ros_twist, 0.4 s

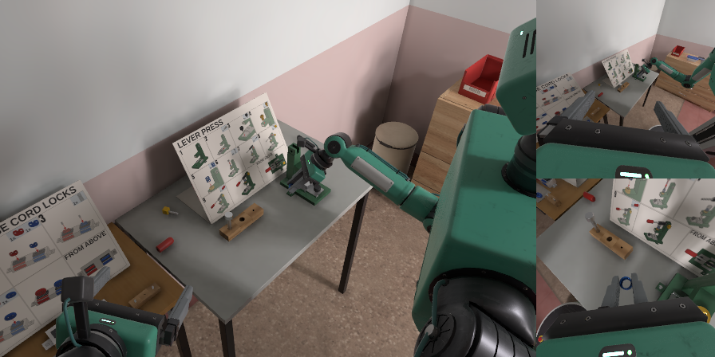R 555 -384 125, 55 32 -77, 50 -87 0, 21. L 500 330 570, 26 -88 -39, -97 -24 -10, 110. Base. Camera 207 560 1081, 31 -67 -68, -91 -42 1

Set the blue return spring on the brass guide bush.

right_twist: {linear: {x: -0.006, y: -0.252, z: 0.051}, angular: {x: 0.01, y: 0.00, z: -0.57}}
right_gripper: {position: 0.012}
left_twist: {linear: {x: 0.000, y: -0.001, z: 0.000}, angular: {x: 0.00, y: 0.00, z: 0.00}}
left_gripper: {position: 0.110}
cmd_vel: {linear: {x: 0.000, y: 0.000}, angular: {z: 0.000}}
